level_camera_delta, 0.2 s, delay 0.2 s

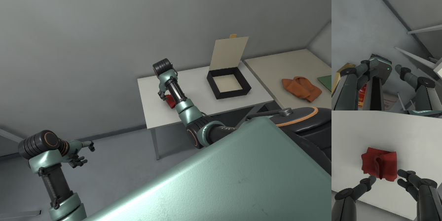R 25 651 529, 16 97 18, -86 23 -45, 46, tips 0 -32 145, 12 31 147, -12 31 147. L -352 645 176, 11 98 14, 60 -18 78, 36, tips 0 27 146, 12 -25 147, -12 -26 147. Base. Head -29 57. Camera 740, 0 84 54, 100 0 0

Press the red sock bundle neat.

R494509498504499491499m500500500 L500500500500500500499t500500500i500500500m500500500 B500500500 E500500
